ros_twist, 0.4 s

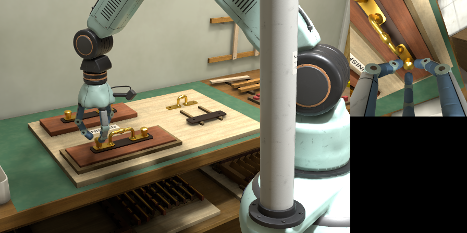R 484 146 81, 0 0 -100, -28 96 0, 25, tips 0 -21 146, 18 10 146, -18 10 146. Base. Camera -360 732 575, 63 -66 -40, -72 -70 2

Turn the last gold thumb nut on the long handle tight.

twist: {linear: {x: 0.000, y: 0.000, z: 0.000}, angular: {x: -0.02, y: -0.01, z: 2.06}}
gripper: {position: 0.025}
thumb: {thumb_x: 0.000, thumb_y: 0.000, thumb_z: 0.000}
index: {index_x: 0.000, index_y: 0.000, index_z: 0.000}
middle: {middle_x: 0.000, middle_y: 0.000, middle_z: 0.000}
cmd_vel: {linear: {x: 0.000, y: 0.000}, angular: {z: 0.000}}
